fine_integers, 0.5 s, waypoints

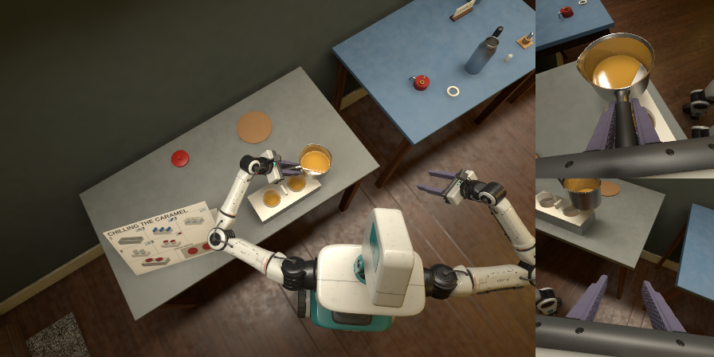R 433 -253 264, 42 52 -75, 78 -63 0, 64. L 490 251 187, 22 -65 -73, -94 -34 1, 27. Base. Camera -45 221 1630, 32 10 -94, 6 -99 -8
43259,-25332,26377,-24144,-11561,-9212,6354,49008,25071,18673,21114,-14772,8219,2695,0,0,0

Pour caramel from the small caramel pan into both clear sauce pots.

43168,-25299,26403,-24157,-11432,-9241,6354,48933,25132,18857,21200,-14676,8398,29,2626,-149,-1360
